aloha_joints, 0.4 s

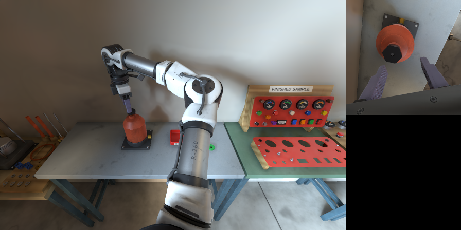R joints 33 113 -89 79 -68 96 120, 803 88 1112, -1 -1 -100, -96 -29 1, 62. Torso joints 672. Base. Camera 255 -17 1475, 76 -15 -63, -20 -98 0
[0.574, 1.965, -1.555, 1.379, -1.185, 1.668, 2.099, 0.56, 0.672, 0.000, 0.000, 0.000]

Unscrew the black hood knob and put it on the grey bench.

[0.559, 1.959, -1.601, 1.346, -1.186, 1.636, 2.289, 0.56, 0.672, 0.000, 0.000, 0.000]
